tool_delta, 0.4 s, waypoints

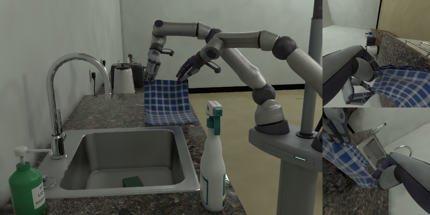R -60 316 1567, -33 93 -16, 9 -14 -99, 0, tips 17 41 137, 23 58 139, 6 56 140, -12 53 134. L 94 319 1573, -69 72 9, -5 8 -100, 0, tips 15 -42 138, 23 -58 138, 6 -55 139, -12 -52 134. Camera 1387, -1 28 96, 100 3 0

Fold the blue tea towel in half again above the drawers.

R521442549501493499500t501520493i499487495m500491495r500500500 L542455549501495500500t503479493i499512496m500508495r499500500
